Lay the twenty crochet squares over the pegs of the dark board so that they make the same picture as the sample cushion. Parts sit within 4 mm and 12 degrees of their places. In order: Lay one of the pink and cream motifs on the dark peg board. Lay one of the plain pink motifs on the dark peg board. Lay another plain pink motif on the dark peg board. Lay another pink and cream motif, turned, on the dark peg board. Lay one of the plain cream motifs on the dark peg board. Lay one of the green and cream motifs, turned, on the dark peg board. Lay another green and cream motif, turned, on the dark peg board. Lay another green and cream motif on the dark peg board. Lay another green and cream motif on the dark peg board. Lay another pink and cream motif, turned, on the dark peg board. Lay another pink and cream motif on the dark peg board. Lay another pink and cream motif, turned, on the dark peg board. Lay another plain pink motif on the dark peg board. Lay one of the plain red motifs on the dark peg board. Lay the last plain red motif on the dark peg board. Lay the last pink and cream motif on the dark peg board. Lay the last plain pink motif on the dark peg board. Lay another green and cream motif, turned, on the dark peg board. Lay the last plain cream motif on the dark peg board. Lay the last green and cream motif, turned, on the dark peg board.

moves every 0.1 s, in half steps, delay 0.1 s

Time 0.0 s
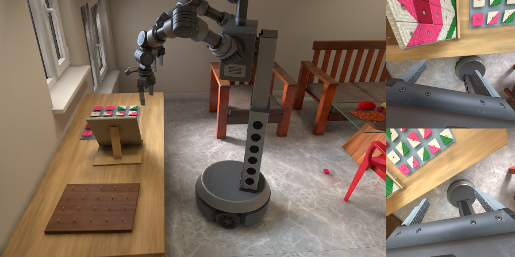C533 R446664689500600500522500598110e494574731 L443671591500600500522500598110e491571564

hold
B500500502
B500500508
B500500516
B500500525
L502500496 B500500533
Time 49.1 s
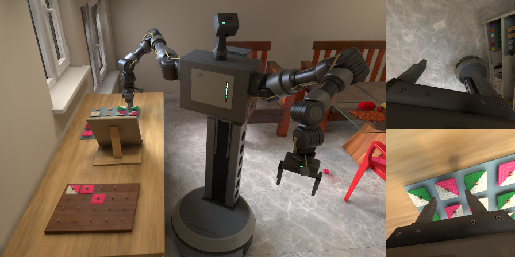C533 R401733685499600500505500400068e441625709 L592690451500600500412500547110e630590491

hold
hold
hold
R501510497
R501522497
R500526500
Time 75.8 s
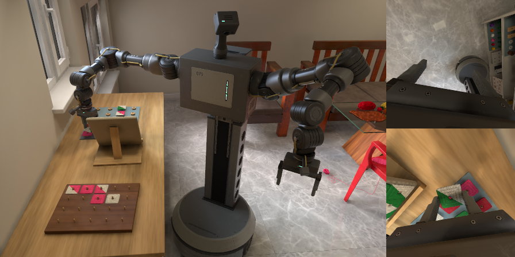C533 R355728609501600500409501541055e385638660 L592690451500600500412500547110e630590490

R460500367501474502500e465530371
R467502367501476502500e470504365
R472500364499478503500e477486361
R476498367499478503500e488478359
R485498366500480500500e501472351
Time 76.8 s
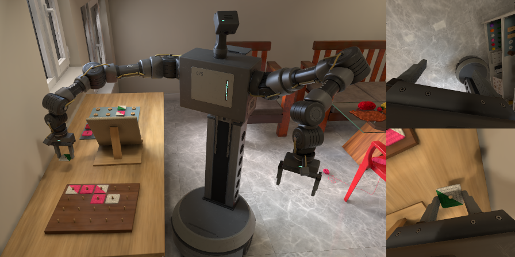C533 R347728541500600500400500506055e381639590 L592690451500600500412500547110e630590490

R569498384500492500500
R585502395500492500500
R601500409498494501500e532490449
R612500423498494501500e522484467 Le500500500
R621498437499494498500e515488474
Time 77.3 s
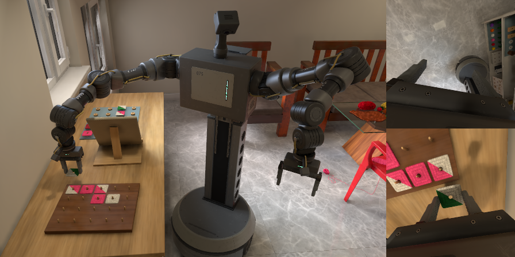C533 R368727514500600500400500500055e393640567 L592690451500600500412500547110e630590490

R626504452e516490476
R627500458499496498500e517486478
R630510471e517496475
R621514479e519496474
R603518488e520498476
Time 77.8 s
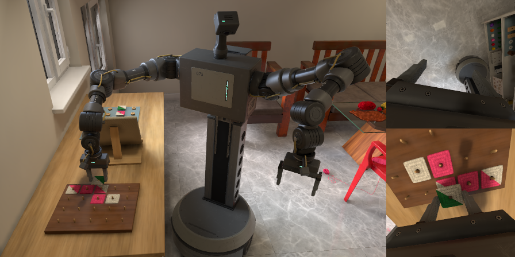C533 R400729504500600500400500497055e398637561 L592690451500600500412500547110e630590490

R576518493500498500500e518504479
R550516497e510512486
R525510499e506504491
Re502506499
hold
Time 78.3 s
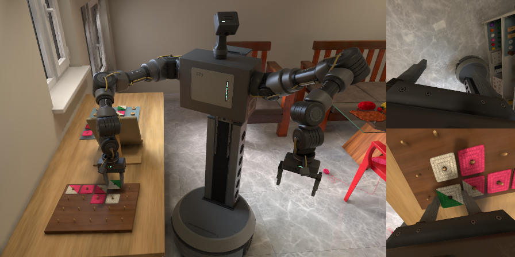C533 R414733502500600500400500496055e401638556 L592690451500600500412500547110e630590490

hold
hold
hold
R498506501
R499512503
R501518502
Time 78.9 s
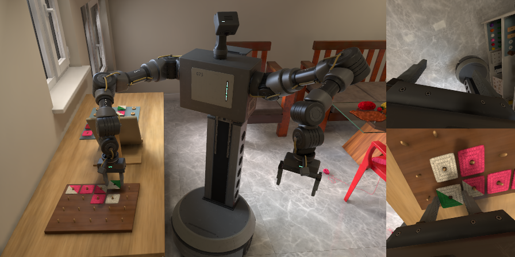C533 R414733502500600500400500496055e401639556 L592690451500600500412500547110e630590490

R500518500
R500518500
R500516500
R500512500
R500508500500500500510
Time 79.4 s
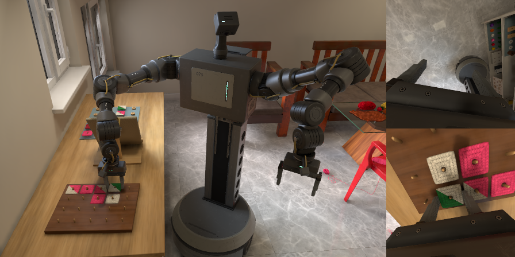C533 R414738502500600500400500496055e402642556 L592690451500600500412500547110e630590490

R500504500500500500509
hold
hold
R501498502500500500504
R501486502
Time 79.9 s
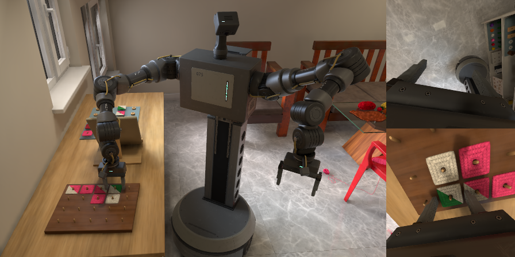C533 R414738502500600500400500496064e402643556 L592690451500600500412500547110e630590490

R498472501
R487464501
R470464505
R444468509e485470517
R420472512
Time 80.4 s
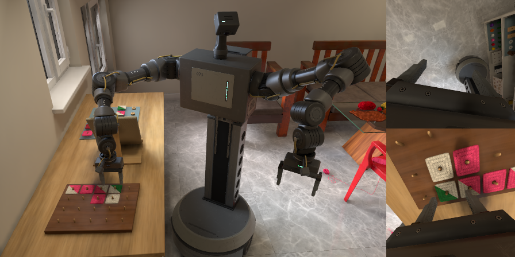C533 R410731503500600500400500496068e400639557 L592690451500600500412500547110e630590490

R397480520500502500500
R382488526
R376494535500504500500
R375498542500504500500
R379500552500506500500
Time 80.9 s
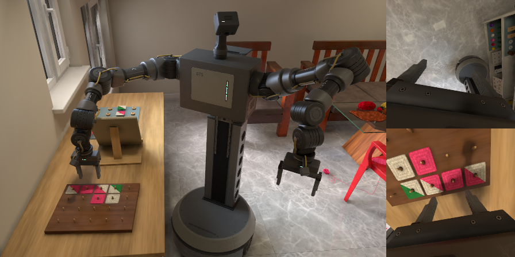C533 R383728509500600500400500498068e395635564 L592690451500600500412500547110e630590490

R384500560500506500500
R391500575500506500500e476500536
R400500586501506502500
R415498598499506503500
R428500608498508501500
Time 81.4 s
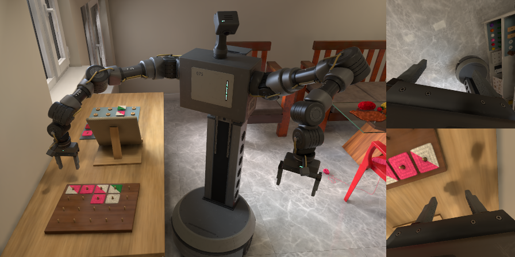C533 R355728526500600500400500503068e390636572 L592690451500600500412500547110e630590490

R446500618500508500500
R464500624500510500500
R483498628500512500500e464482631
R497498631500514500500
R510498633500518500500
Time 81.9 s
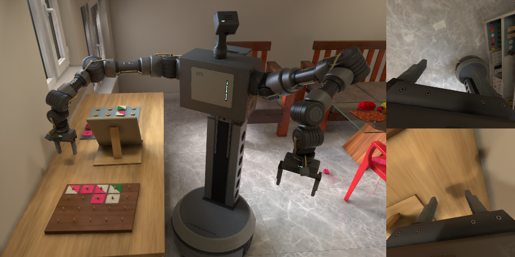C533 R345728557500600500401500511068e379634599 L591690451500600500412500547110e630590490

R519500629500520500500
R528500629502524499500
R533500628502526499500
R533500628502532499500
R531500629500536500500
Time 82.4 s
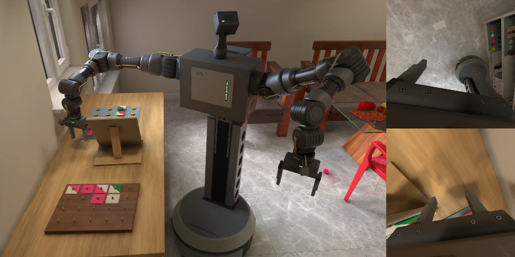C533 R350728589500600500405500531068e377635634 L592690451500600500412500547110e630590490

R524500626500540500500
R520500627500546500500
R514502625501550497500
R508502627501554497500e551512593
R498500626500558500500e548496581
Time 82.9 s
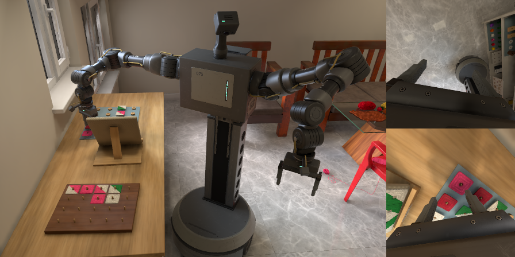C533 R355728621500600500423501564068e387641665 L592690451500600500412500547110e630590490

R488500625501560502500e544480567
R477506618500562500500e531470546
R469514609500562500500e519468523 Le497498499
R462520594502558499500
R460524579503552501500
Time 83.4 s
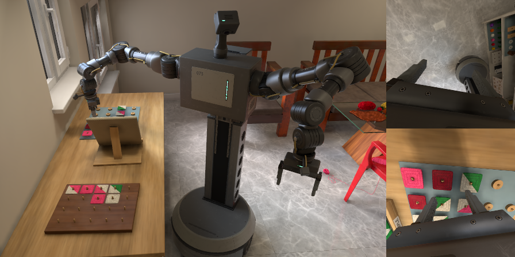C533 R350729650501600500467501594068e397637680 L592690451500600500412500547110e630590490

R467526556501540502500
R477524538501526502500
R487514517500512500500
hold
hold
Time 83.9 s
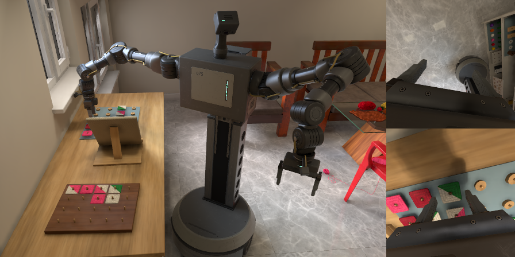C533 R344735661501600500492500600068e395637678 L592690451500600500412500547110e629589490

hold
hold
R500512500
R500522500
R500526500
R500520500
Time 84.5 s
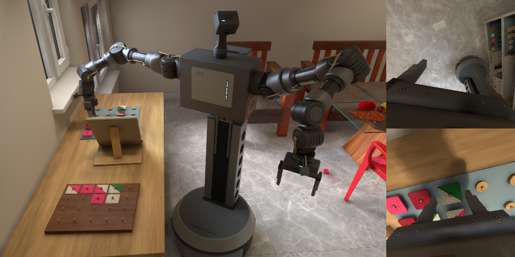C533 R344737661501600500492500600068e395638677 L592690451500600500412500547110e629589490

R500514500
R500508500501500502472
hold
hold
hold
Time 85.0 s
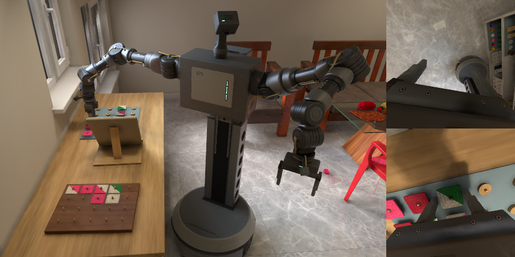C533 R343740661500600500492500600057e394638676 L592690451500600500412500547110e629589490

R500498500
R500486500
R502472499500498500500
R507462489499492498500
R513458475500484500500
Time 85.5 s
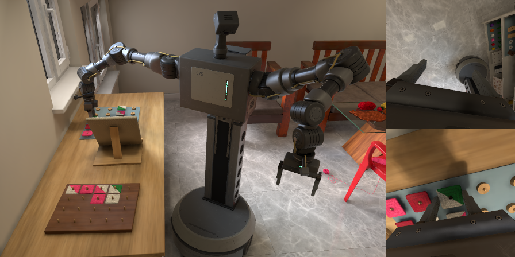C533 R343737661500600500491500600055e395637677 L591690451500600500412500547110e629589490

R521460454500472500500
R527466434500460500500
R530476408499450498500
R529484392499444498500
R524492384500442500500
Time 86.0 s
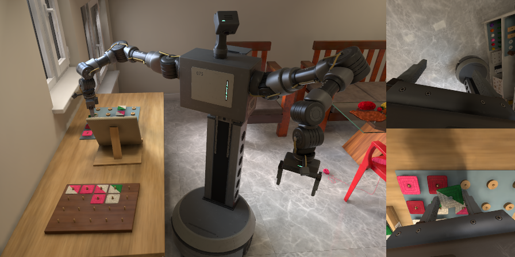C533 R349729648500600500465500594055e396635678 L592690451500600500412500547110e629589490

R519498380500442500500
R512500375500442500500
R505500376499446498500
R501500372500448500500
R496500373500450500500
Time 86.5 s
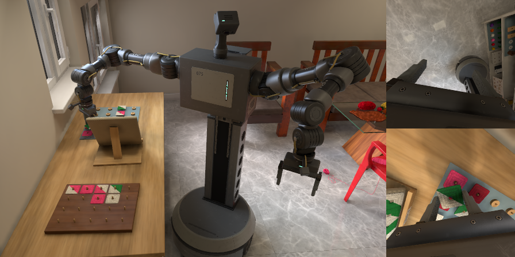C533 R353728618500600500424500565055e387638664 L592690451500600500412500547110e629589490

R492500370500452500500
R488500371500454500500
R483500371500458500500e474506382
R482500370500460500500e479490372
R480498369498464501500e485474366
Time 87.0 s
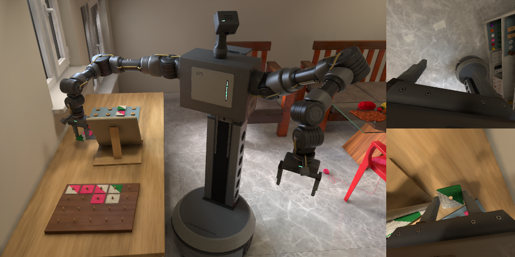C533 R352728586501600500404501529055e378642637 L592690451500600500412500547110e629589490

R479498372501470502500e498470357
R488498371499472503500e508476361
R504498370499470503500e517490365 Le503504501
R526500375500468500500e525498378
R543500379500466500500
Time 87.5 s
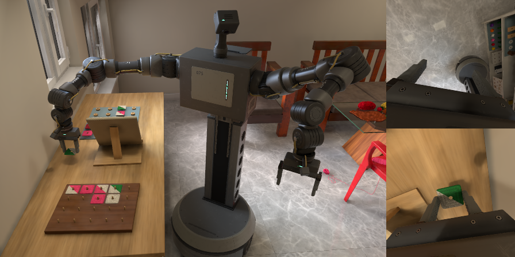C533 R349727553500600500400500501055e378637602 L591690451500600500412500547110e629589490

R558498381498462501500
R569500388498460501500
R578500395500458500500
R582500402500456500500
R589500405500454500500
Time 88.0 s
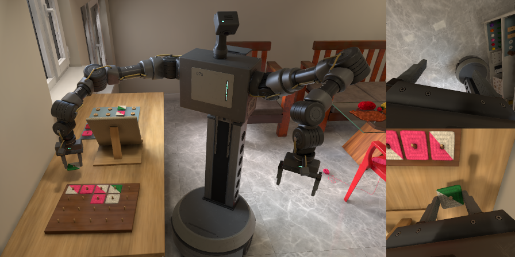C533 R364727524500600500405500469055e387637577 L592690451500600500412500547110e630590490

R592500410500454500500
R594500416500452500500e552494428
R596500416499450498500e556490427
R598498420499448498500
R600498421500446500500
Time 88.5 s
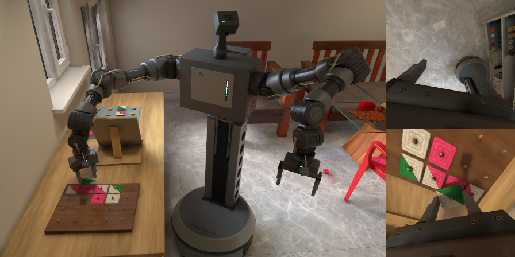C533 R387728502500600500426500433055e400637558 L592690451500600500412500547110e630590490

R602500425498444501500
R601500428498444501500
R602504429500442500500
R600510433500442500500
R592516440500446500500
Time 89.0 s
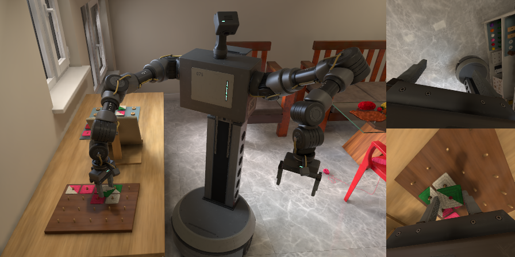C533 R412728484500600500466500406055e419637541 L592690451500600500412500547110e630590490

R579518449500452500500
R558518464500464500500
R537516477498476501500
R516510488498488501500
hold
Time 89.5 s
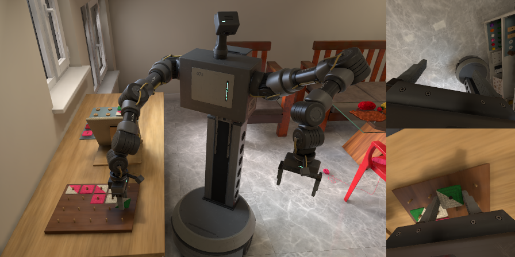C533 R430732472500600500502500400055e438641532 L592690451500600500412500547110e630590490

R500502500
hold
hold
R501506502
R501512502
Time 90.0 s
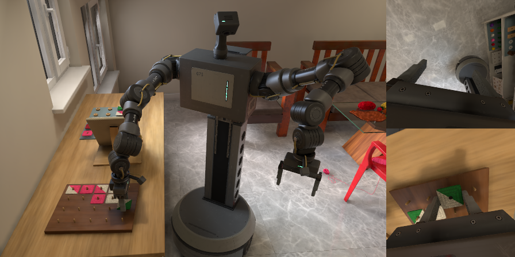C533 R431733472499600500504500400055e439642531 L592690451500600500412500547110e630590490

R500516500
R500518500
R500522500
R500524500
R500518500
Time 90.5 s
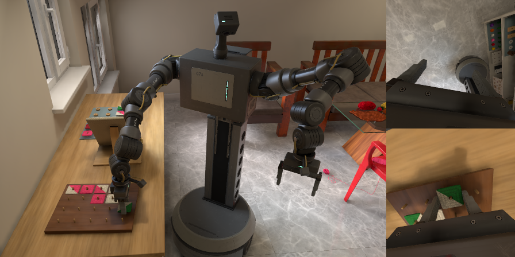C533 R431737472500600500504500400055e441645531 L592690451500600500412500547110e630590490

R500510500500500500510
R500504500500500500509
hold
hold
R498498501500500500504
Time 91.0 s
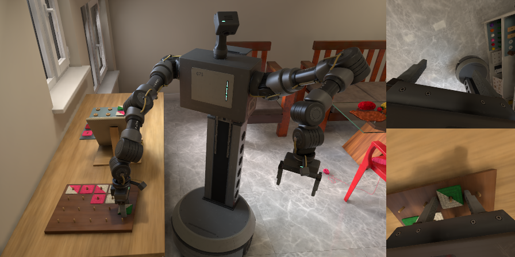C533 R431739472500600500504500400064e442648531 L592690451500600500412500547110e630590490

R498486501
R497472502
R488462507499506498500
R476460518500514500500
R455462530502526499500
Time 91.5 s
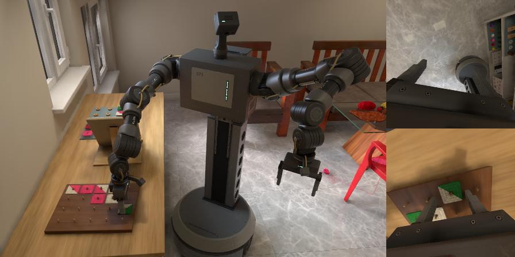C533 R430734473500600500501500400068e439644531 L592690451500600500412500547110e630590490

R437468542502534499500
R414476556500544500500
R403484567500550500500
R396492574500554500500
R397498576499552498500
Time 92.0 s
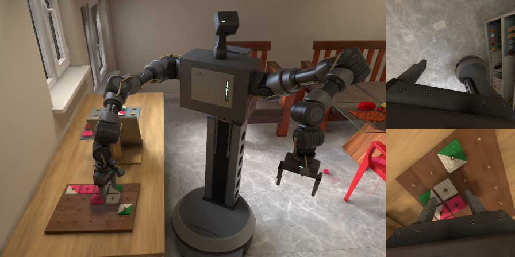C533 R411728485500600500467500406068e419637541 L592690451500600500412500547110e630590490

R396500579500550500500
R397500581500548500500e428496573
R398500582502546499500e438494567
R400500586502544499500
R401500587500540500500
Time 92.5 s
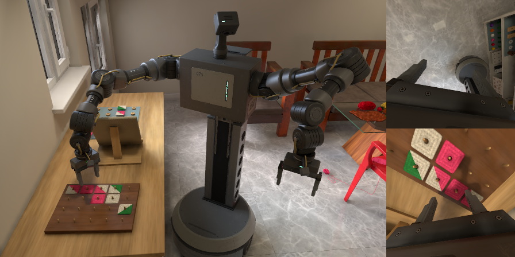C533 R384728505500600500430500428068e399637559 L592690451500600500412500547110e630590490

R403500591500538500500
R404500595500536500500
R409500599500534500500
R415500602500530500500
R421500608500528500500
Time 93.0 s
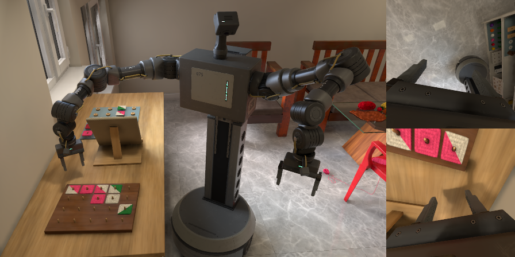C533 R360728528500600500411500454068e386638578 L592690451500600500412500547110e630590490

R429498613501526502500
R439500618501524502500e471494593
R454500623500522500500e473492604
R469500628500520500500e478494615
R488498632500516500500e488494628
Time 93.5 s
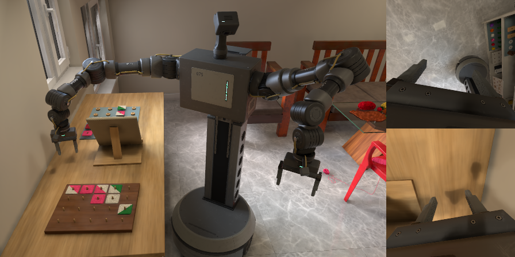C533 R345728557500600500404500474068e378637601 L592690451500600500412500547110e630590490

R505500633500514500500
R523498632500510500500
R535500629500508500500
R547500624500506500500
R555500622502506499500
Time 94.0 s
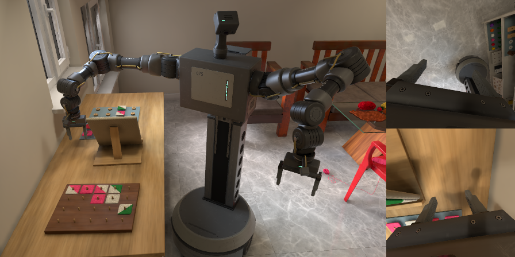C533 R348728590500600500401500484068e377637635 L592690451500600500412500547110e630590490

R561498617502506499500
R567500619502506499500
R574502614499504498500
R579502611499504498500
R581500607e574484604 Le498500501
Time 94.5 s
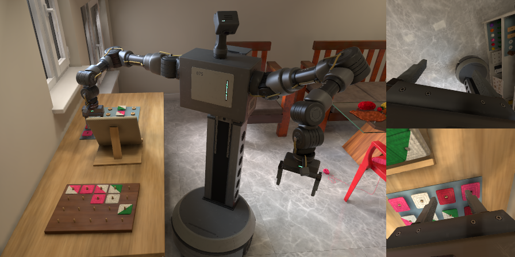C533 R364728620500600500401500488068e389640668 L592690451500600500412500547110e630590490

R583500606502504499500e576456592
R584498605502504499500e580444587
R585498603
R587506599
R586516597500502500500
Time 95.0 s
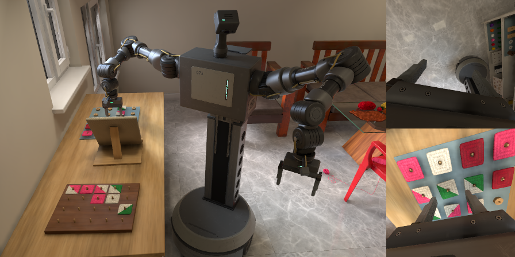C533 R385728646500600500400500491068e409632692 L592690451500600500412500547110e629589490

R582522586e596490560
R572524573e586500548
R553526554e566508534
R534522535
R515516517
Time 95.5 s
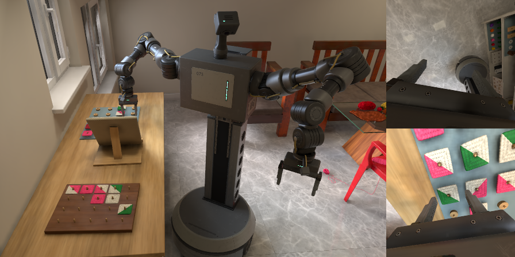C533 R402733665499600500400499492068e431630706 L592690451500600500412500547110e630590490

R506506506
hold
hold
hold
R499510498
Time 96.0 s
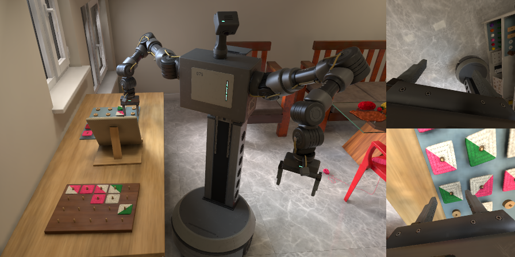C533 R404735666500600500400500492068e433630707 L592690451500600500412500547110e630590490

R499522498
R499526498
R500520500
R500514500
R500508500500500500472
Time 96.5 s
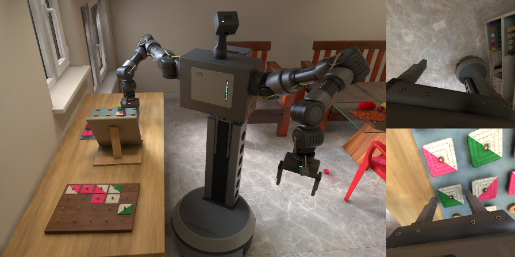C533 R403739666500600500400500492068e432633707 L591690451500600500412500547110e630590490

hold
hold
hold
R500498500
R500486500
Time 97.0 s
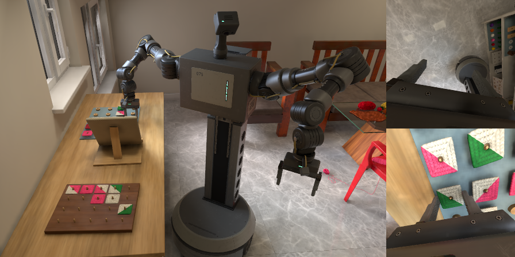C533 R403740666500600500400500492055e431634707 L592690451500600500412500547110e630590490

R499472498
R491462489
R477458479e482482490
R459462460e458492479
R439468444
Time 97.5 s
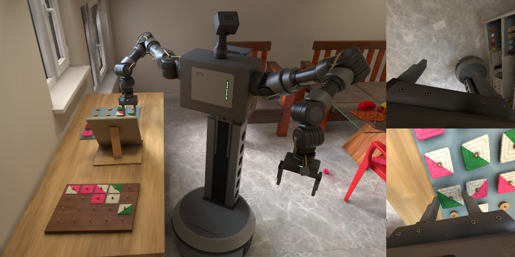C533 R401732663500600500400500492055e430630706 L592690451500600500412500547110e630590490

R423476425
R413484413500502500500
R408492402500502500500e397520425
R408496397e402526418
R410498393e407530407
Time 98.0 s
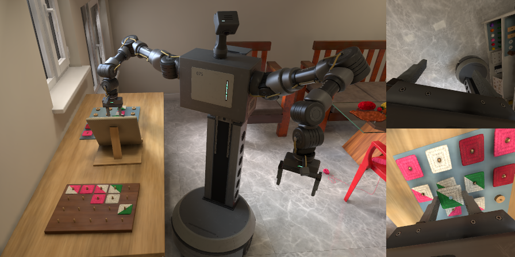C533 R381727643501600500400501493055e409631692 L592690451500600500412500547110e630590490

R416502395
R418500391
R422500386
R427500383
R433500381501502502500
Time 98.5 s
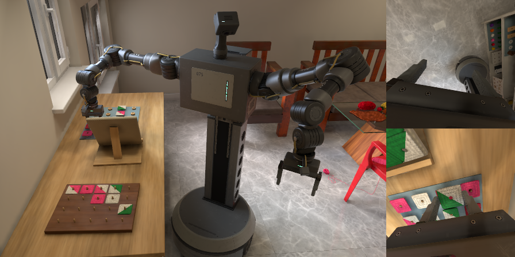C533 R360728615501600500400501493055e389637667 L592690451500600500412500547110e630590490

R440500377
R447498373e459516370
R456500369e470502365
R466498366498500501500e478488363
R479500365e488476359
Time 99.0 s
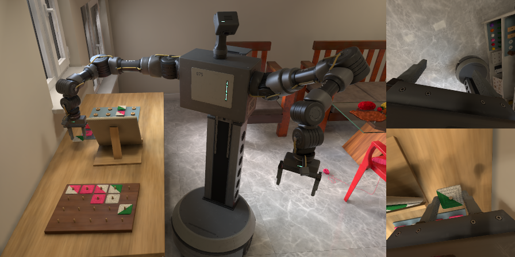C533 R347728583501600500400501494055e378642636 L591690451500600500412500547110e630590490

R488498364e498476357
R503498364e509476360
R514500367501502502500e520492362
R528498367e529498369
R539500370
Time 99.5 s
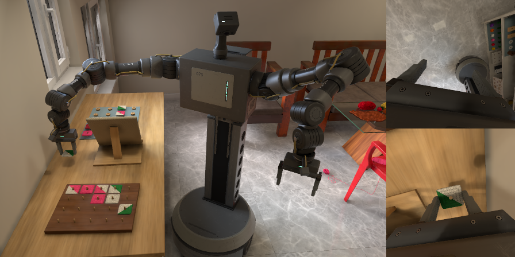C533 R347727549500600500400500494055e379637600 L592690451500600500412500547110e630590490

R551500374
R562500381
R577500389
R587500394
R598500404
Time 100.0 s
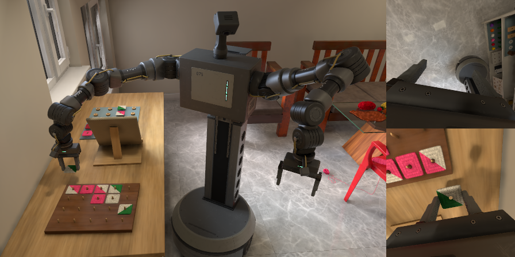C533 R363727519500600500400500495055e390640571 L592690451500600500412500547110e630590490

R605500411e544492438
R611500424e538488448
R618498431499502498500e538492455
R623498440e537492461
R625502448e541488460
